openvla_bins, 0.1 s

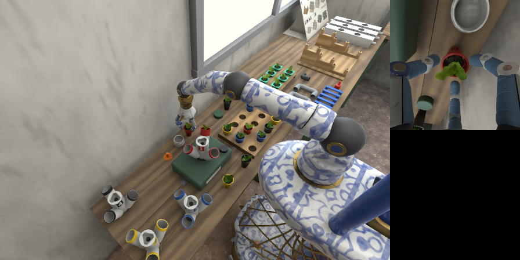R -38 -24 1196, 3 64 77, -62 -59 52, 54, tips 0 -36 146, 30 17 145, -31 18 145. Base. Camera 980, -3 -64 -77

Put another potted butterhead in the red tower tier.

128 130 131 128 128 128 108 128 128 128 128 128 128 128 128 128 128 128 128
